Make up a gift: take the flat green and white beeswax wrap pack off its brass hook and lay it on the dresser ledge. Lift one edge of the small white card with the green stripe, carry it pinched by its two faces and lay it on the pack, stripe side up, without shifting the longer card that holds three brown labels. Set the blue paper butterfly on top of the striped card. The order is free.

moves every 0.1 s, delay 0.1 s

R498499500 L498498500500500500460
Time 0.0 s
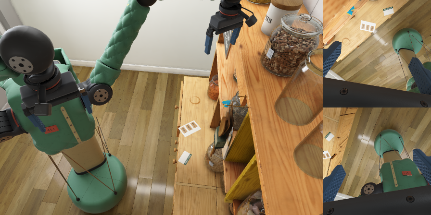C551 R437615335500600500413500451110e314593330 L555622422500600500413500451110e480611515

L498501500499500499460
L497504499497501499460e513512505
L496510498494501498460e522526515
L496517496490502497475e524533522
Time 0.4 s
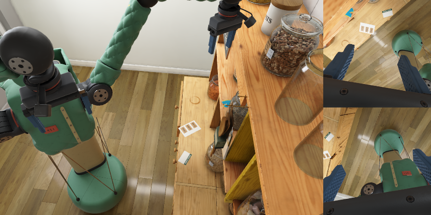C551 R437616334500600500413500451110e315593331 L554625421502600495412499452053e484617520

L495522495487503496500e519535525
L494525493485503496500e517538528
L493527490483504495500e518543528
L494527489483504495500e518545527
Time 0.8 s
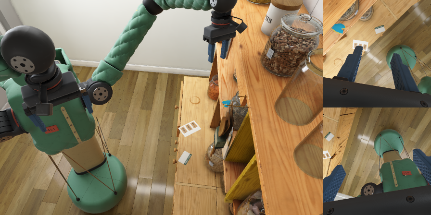C551 R438615335500600500413500451110e314593330 L553637418507596473410495457047e490633533

L495527489484504495500
L496526489484503495500
L497526490484503495500
L497526490484504495500e514551518
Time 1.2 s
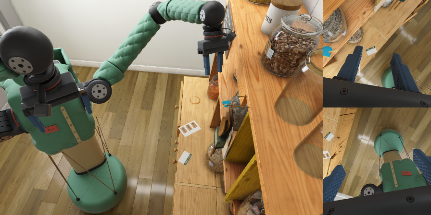C551 R437616335500600500413500451110e314593330 L552649413512586450407492464047e497655544

L497526490483504495500e510549517
L497525490484504495500e506544516
L497525489484504495500e502539515
L497525488484503495500e498533514
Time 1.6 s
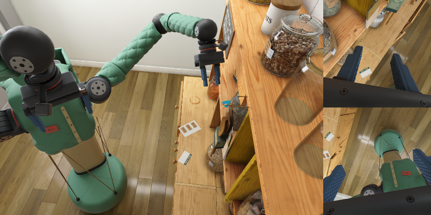C551 R437615335500600500413500451110e314593330 L552662408515569429405491472047e498675553

L499524488484503495500e496529513
L500525488484504495500
L501525489484504495500
L501524489484503495500
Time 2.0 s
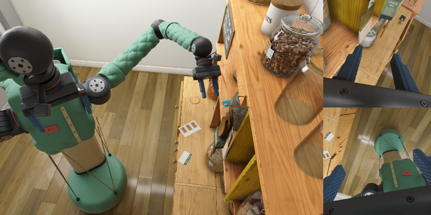C551 R437616335500600500413500451110e314593330 L552674402515548414402492479047e495687559

L502525488484503495500
L502525488484503495500
L501522489485503495500
L501520490486503496500
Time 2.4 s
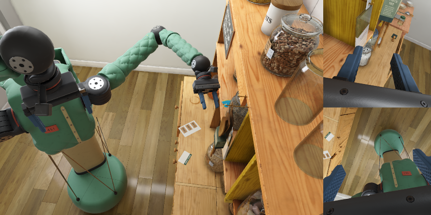C551 R438616335500600500413500451110e314593330 L554685397513525404401495485047e495700561

L502518490487503496500
L502516491489503496500
L501515493490502497500
L501512494492502497500
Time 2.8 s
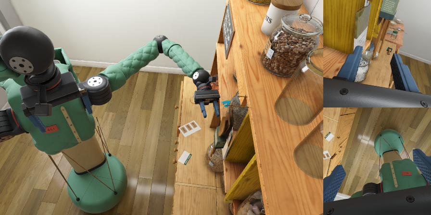C551 R438616335500600500413500451110e314593330 L556693393510506401401498490047e498716559

L500508495494501498500
L499504497496501499500
hold
hold
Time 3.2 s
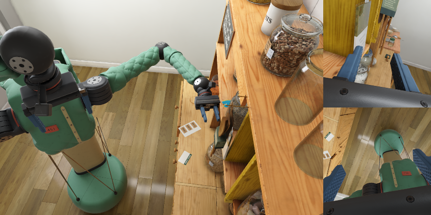C551 R437616335500600500413500451110e314593330 L556696391508500400400500492047e500724557

hold
hold
hold
L498497501
L497496501
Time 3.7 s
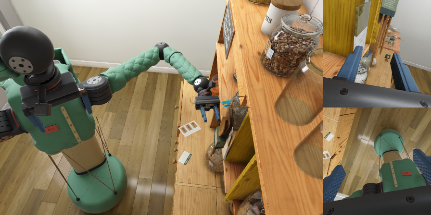C551 R438616335500600500413500451110e314593330 L556696391508500400400500492047e500724557

L496496501
L497497501
hold
hold
L500499499
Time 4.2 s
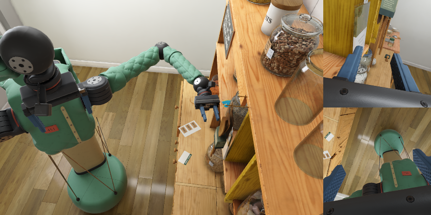C551 R437616335500600500413500451110e314593330 L556696392508500400400500492047e499724558

L503500497
L507502494
L511503492
L514505489
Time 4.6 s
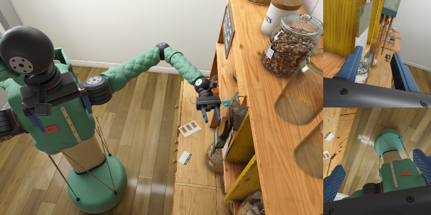C551 R437616335500600500413500451110e314593330 L559697390508500400400500492047e502725555

L515505487
L513504485
L509502483
L504500480
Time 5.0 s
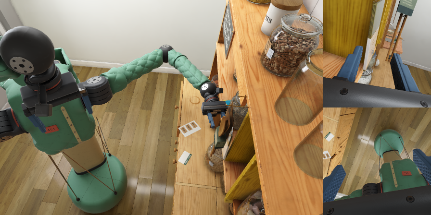C551 R438616335500600500413500451110e314593330 L566700383508500400400500492047e509724549

L501499480
L499499481
L498498484
L498498489
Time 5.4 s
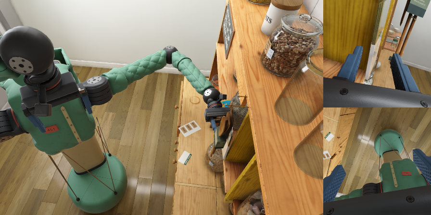C551 R437616335500600500413500451110e314593330 L567701374508500400400500492047e515722543

L498498494
L498498497
hold
hold
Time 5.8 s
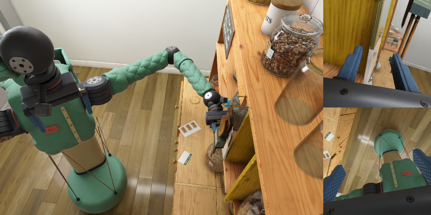C551 R437616335500600500413500451110e314593330 L567701372508500400400500492047e516721542

hold
hold
L498497501500500500461
hold
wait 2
